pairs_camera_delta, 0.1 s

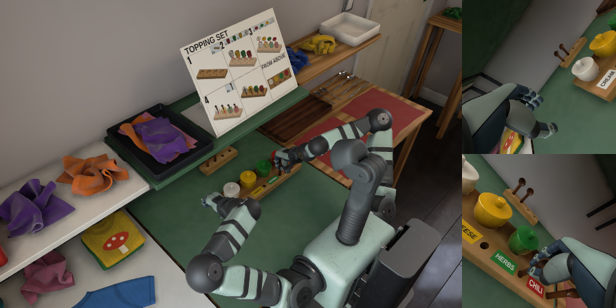R 195 52 1532, -6 66 75, -58 -63 51, 2, tips 13 30 104, 17 43 105, 1 46 104, -11 40 102. L -52 190 1303, -14 56 81, 59 71 -39, 45, tips 13 -11 105, 18 -68 105, 3 -68 105, -10 -69 102. Base. Camera 1165, -1 -73 -69

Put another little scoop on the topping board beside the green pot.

R: position x=+1 y=+3 z=+4 rotation rx=-0.6 ry=-0.5 rz=+0.5 grip=-2 thumb thumb_x=-2 thumb_y=+12 thumb_z=-4 index index_x=+0 index_y=-3 index_z=-1 middle middle_x=+2 middle_y=-9 middle_z=-5 ring ring_x=+0 ring_y=+1 ring_z=+0 | L: position x=+0 y=+0 z=+0 grip=-1 thumb thumb_x=+0 thumb_y=+1 thumb_z=+0 index index_x=+0 index_y=+0 index_z=+0 middle middle_x=+0 middle_y=-1 middle_z=+0 ring ring_x=+0 ring_y=+0 ring_z=+0 | base forward=+0 left=+0 turn_left=+0.0
